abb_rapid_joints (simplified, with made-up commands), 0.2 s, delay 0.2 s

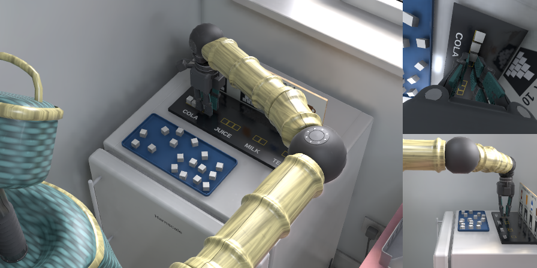R joints 91 8 80 75 93 81 -22, 808 168 893, 0 -1 -100, 100 -2 0, 16. Torso joints 648. Base. Camera -217 -559 2236, 53 38 -76, 59 -81 0
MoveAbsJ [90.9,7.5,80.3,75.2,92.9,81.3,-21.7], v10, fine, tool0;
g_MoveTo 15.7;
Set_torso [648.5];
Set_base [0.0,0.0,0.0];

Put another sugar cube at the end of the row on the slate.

MoveAbsJ [90.8,7.5,80.3,75.1,92.9,81.2,-21.7], v10, fine, tool0;
g_MoveTo 30.7;
Set_base [0.2,0.0,0.0];
